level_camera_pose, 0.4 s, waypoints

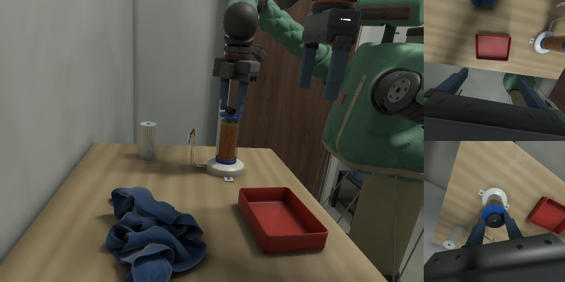R 65 156 745, 0 100 0, 76 0 -65, 41. L 191 59 515, 0 100 0, -4 0 100, 110. Base. Camera 339, 3 32 95, 100 -8 0
R516539436500600500576500435041 L548515379500600500496500600110 B500500500

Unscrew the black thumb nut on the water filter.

R516539436500600500502500400041
